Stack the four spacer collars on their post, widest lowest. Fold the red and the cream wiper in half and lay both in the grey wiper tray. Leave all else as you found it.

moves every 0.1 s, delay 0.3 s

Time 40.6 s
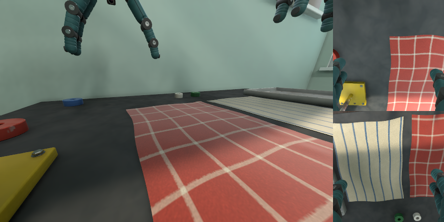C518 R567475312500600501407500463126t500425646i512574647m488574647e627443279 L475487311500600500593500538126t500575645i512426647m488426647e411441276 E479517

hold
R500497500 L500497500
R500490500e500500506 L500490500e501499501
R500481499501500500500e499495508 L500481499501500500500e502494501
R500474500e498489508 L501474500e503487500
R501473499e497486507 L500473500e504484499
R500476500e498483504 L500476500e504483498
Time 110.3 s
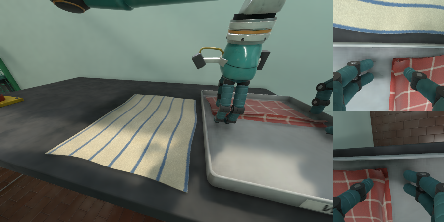C529 R584532301505598519478520405047t500467645i512531647m488531647e633461236 L533532312505598519522480595047t500533646i512468647m488469646e458473314 E514529

R473472501498500501500 L473472502498500501500
R457482506497500501500e484499538 L457483507496500501500
R445495511495501501500 L445496512495501501500
R439502514495501501500 L439502514495501501500
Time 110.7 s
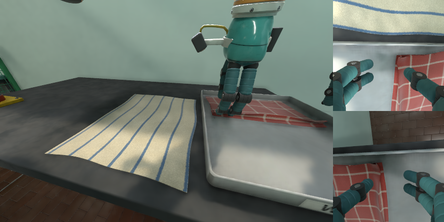C529 R581524298504598519478520405047t500467645i512531647m488531647e633457235 L530524309504598519522480596047t500533646i512468647m488469646e455469315 E514529

R438504514495501502500 L438504514495501502500
R438503513496501502500 L439503513495501502500
R439503513496501501500e454506547 L439503513495501502500
R439502513496501501500e451503542 L439503513495500502500
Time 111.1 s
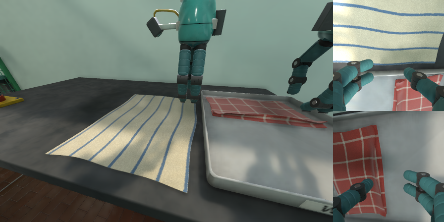C529 R560520300503599513477514404047t500467645i512531647m488531647e623460254 L509520313504599513523486596047t500533646i512468647m488469646e433467316 E514529

R441502512495500502500e450504536 L441503513495500502500
R447503511496500502500 L447502512495501501500
R455502510497500501500 L454502510496501501500e465488477
R466501507498501501500 L466502508498500501500
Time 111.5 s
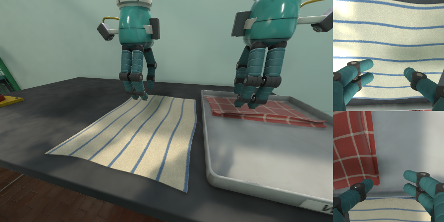C529 R537521305502600507475508403047t500467645i512531647m488531647e603463275 L486521317502600507525493597047t500533646i512468647m488469646e407466309 E514529

R478501504 L478501505499500501500
R490501502500500501500 L489501502499500501500
R497500501 L497500501
hold
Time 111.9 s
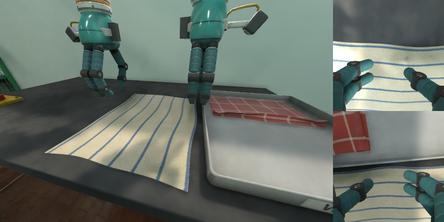C529 R514521308501600500475501403047t500467645i512531647m488531647e585464284 L463521322501600501525499597047t500533646i512468647m488469646e391461299 E514529

hold
R500512498499500500500 L502511500499500500500
R500524496 L503523500
R499532495499500500500 L504529500499500500500
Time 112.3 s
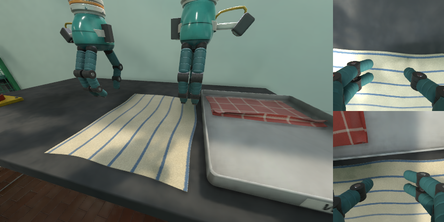C529 R511521309500600500475500403047t500467645i512531647m488531647e583465285 L460522322500600500525500597047t500533646i512468647m488469646e390460297 E514529

R499530496499500500500 L504528500499500501500
R500526497 L503524500
R500520499 L501519500
R500510500 L500510500
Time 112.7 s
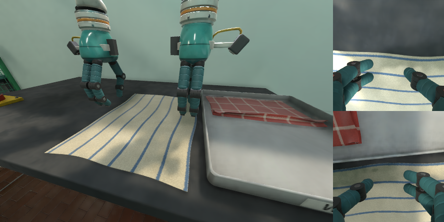C529 R511528308500600499475499403047t500467645i512531647m488531647e583470285 L461528322500600499525501597047t500533646i512468647m488469646e391465298 E514529

R500505500
hold
hold
R500506500t500508500i500492500m500492500 L499505499t500492500i500508500m500508500
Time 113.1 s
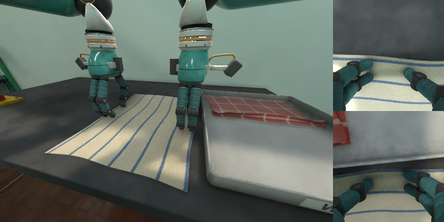C529 R510537307500600498475498403047t500467645i512531647m488532646e582474285 L462537323499600499525502597047t500532645i512468647m488469646e392469300 E514529

Rt500503500i500498500m500498500 Lt500497500i500502500m500502500
Rt500509498i500493499m500493499 Lt500491498i500508499m500506499
R500505500t500516496i500488497m500488497 Lt500483495i500513497m500510497
Rt500518495i500486497m500486497 Lt500482495i500515497m500511497
R500504501500500500500t500514496i500487497m500487497 L500504501t500486497m500510498
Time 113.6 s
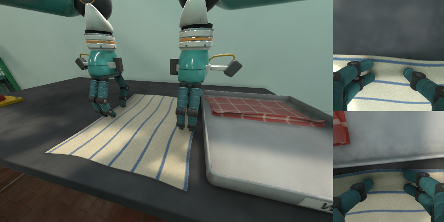C529 R510537307500600498475498403046t500468646i512531647m488531647e582474285 L462537323499600499526501597044t500531646i512469647m488472646e392469300 E514529

Rt500509498i500488498m500490499 Lt500492498i500515498m500508499
R501502503t500506499i500489498m500492499 Lt500495499i500515498m500506499
Rt500505500i500490499m500493500 L500502503t500496499i500516497m500505499
R501500502 L500501503t500497500i500513498m500503500
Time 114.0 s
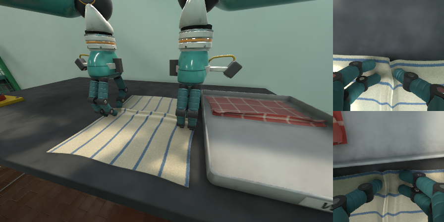C529 R510538306499600498475498403020t500484641i512523644m488520644e582474285 L461537322499600497525503597021t500515641i512473645m488482644e392469300 E514529

Rt500500502i500498501m500497501 Lt500500501i500509499m500501501
R501499500t500498502m500500501 L500499501t500503503i500502501m500499502
Rt500497503i500502502m500501502 Lt500504503m500498502
Rt500497502 Lt500504503i500499502m500497502
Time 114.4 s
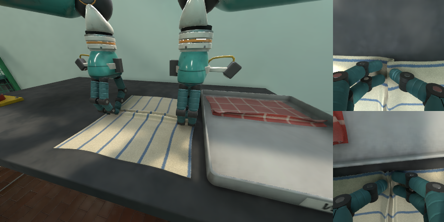C529 R510538307499600498475498403006t500490641i512513643m488514643e582474285 L461537322499600497525503597008t500510640i512483644m488488643e392469300 E514529

Rt500497502m500501502 Lt500503502
Ri500501501 Lt500503502
hold
Rt500499501i500500501 Lt500502501i500500501m500500501
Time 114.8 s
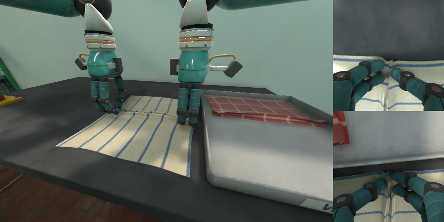C529 R510537307499600498475498403008t500488644i512513645m488512645e582474285 L461537322499600498525502597009t500512643i512486645m488487645e392469299 E514529

Rt500504499i500496499m500497499 Lt500497499i500504499m500504499
Rt500509497i500492498m500494498 Lt500492498i500507498m500508498
Rt500511496i500490497m500492497 Lt500490496i500509497m500509497
Rt500509496m500492497 Li500509497
R500499501t500507497i500494498m500493498 L500500500t500493497i500508498m500506498
R500498501i500494498 L500499500
R500496500t500508497 L500497500
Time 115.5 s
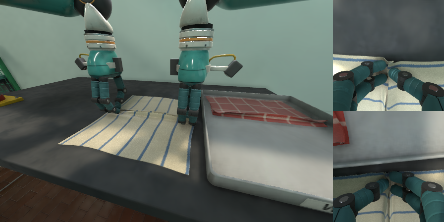C529 R510537306499600498475498403000t500492643i512508644m488509645e583474285 L461537322499600498525502597000t500508642i512489645m488492644e392468299 E514529

R500495500i500494498 L500495500t500494498i500506498m500505498
R500493500i500493498m500493498 L500493500m500505498
R500493500m500493497 L500493500t500493498
R500495500t500509496m500492497 L500496500m500506498
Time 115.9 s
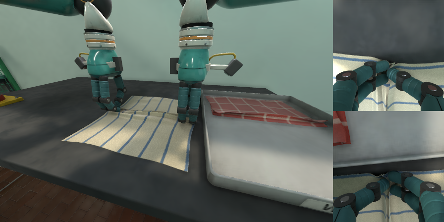C529 R510537307500600498475498403000t500493643i512507645m488508645e582474285 L461536322499600498525502597000t500506642i512493644m488493644e392468299 E514529

Ri500492497 Lt500493497i500506498
L500500500
Lt500493497i500507498m500507498
R500499500 L500498500
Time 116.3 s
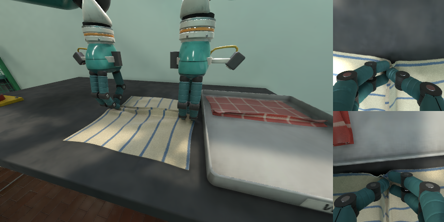C529 R510534307500600498475498403000t500493643i512507645m488508645e583472285 L462534322499600498525502597000t500505643i512493645m488493644e392467299 E514529

R499491500 L501490500t500492496i500507497
R498482500 L502481500i500507497m500507497
R498474500 L502474500t500491496
R498469500 L501470499
R498459501 L501459500e500479499
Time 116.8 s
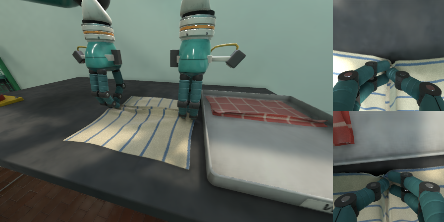C529 R510532307500600498475498403000t500493643i512507645m488508645e583471285 L462532322499600498525502597000t500506643i512494645m488494645e392466299 E514529

R499451500 L500450500i500508497
R500445500 L500445500m500507497
R501445498499500501500 L502445499
R508447493e507464493 L510448492
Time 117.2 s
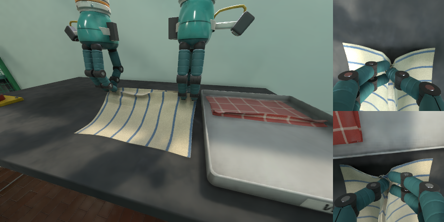C529 R509519307500600498475498403000t500493643i512507645m488508645e582464285 L462518322499600498525502597000t500505643i512494645m488495645e392460299 E514529

R518453485500500500500e517462487 L520455483
R529471475e531477482 L531473473m500507497
R538487469e540490478 L539489467500499500500
R543499466500499500500 L542499464
